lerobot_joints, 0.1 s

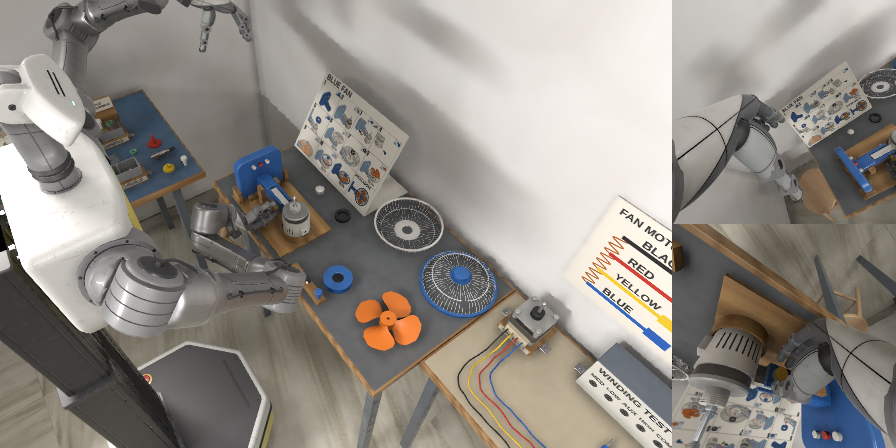R joints 47 1 -100 89 -11 -88 -59, 504 170 872, 100 4 0, -1 23 -97, 30, tips 15 28 134, 25 74 135, 7 73 135, -11 74 131. L joints 45 87 -8 130 84 -93 52, 529 385 1314, 0 0 -100, -100 0 0, 104, tips 9 10 133, 25 -112 135, 7 -113 135, -11 -113 131. Torso joints 812. Base. Camera 122 -718 1959, 36 52 -77, 83 -56 1
{"right_j1.pos": 46.7, "right_j2.pos": 0.7, "right_j3.pos": -99.6, "right_j4.pos": 88.9, "right_j5.pos": -10.6, "right_j6.pos": -87.7, "right_j7.pos": -59.3, "right_grip.pos": 29, "right_thumb_x.pos": 14.8, "right_thumb_y.pos": 27.8, "right_thumb_z.pos": 134.0, "right_index_x.pos": 25.1, "right_index_y.pos": 74.2, "right_index_z.pos": 135.3, "right_middle_x.pos": 6.6, "right_middle_y.pos": 73.4, "right_middle_z.pos": 134.9, "right_ring_x.pos": -11.2, "right_ring_y.pos": 74.3, "right_ring_z.pos": 131.4, "left_j1.pos": 45.3, "left_j2.pos": 87.1, "left_j3.pos": -8.1, "left_j4.pos": 129.6, "left_j5.pos": 84.3, "left_j6.pos": -93.1, "left_j7.pos": 52.5, "left_grip.pos": 100, "left_thumb_x.pos": 8.8, "left_thumb_y.pos": 9.9, "left_thumb_z.pos": 133.1, "left_index_x.pos": 24.9, "left_index_y.pos": -112.5, "left_index_z.pos": 134.8, "left_middle_x.pos": 6.5, "left_middle_y.pos": -112.6, "left_middle_z.pos": 135.3, "left_ring_x.pos": -11.4, "left_ring_y.pos": -113.3, "left_ring_z.pos": 131.3, "t1.pos": 811.7, "forward.pos": 0.0, "left.pos": 0.0, "turn_left.pos": 0.0}

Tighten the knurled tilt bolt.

{"right_j1.pos": 50.6, "right_j2.pos": -7.9, "right_j3.pos": -102.5, "right_j4.pos": 79.7, "right_j5.pos": 1.9, "right_j6.pos": -102.9, "right_j7.pos": -77.2, "right_grip.pos": 20, "right_thumb_x.pos": 15.8, "right_thumb_y.pos": 32.9, "right_thumb_z.pos": 133.9, "right_index_x.pos": 25.0, "right_index_y.pos": 67.6, "right_index_z.pos": 135.3, "right_middle_x.pos": 6.6, "right_middle_y.pos": 67.4, "right_middle_z.pos": 134.9, "right_ring_x.pos": -11.2, "right_ring_y.pos": 69.2, "right_ring_z.pos": 131.4, "left_j1.pos": 45.3, "left_j2.pos": 87.1, "left_j3.pos": -8.1, "left_j4.pos": 129.6, "left_j5.pos": 84.4, "left_j6.pos": -93.1, "left_j7.pos": 52.5, "left_grip.pos": 100, "left_thumb_x.pos": 8.8, "left_thumb_y.pos": 9.9, "left_thumb_z.pos": 133.1, "left_index_x.pos": 24.9, "left_index_y.pos": -112.5, "left_index_z.pos": 134.8, "left_middle_x.pos": 6.5, "left_middle_y.pos": -112.6, "left_middle_z.pos": 135.3, "left_ring_x.pos": -11.4, "left_ring_y.pos": -113.3, "left_ring_z.pos": 131.3, "t1.pos": 811.7, "forward.pos": 0.1, "left.pos": 0.1, "turn_left.pos": 0.0}
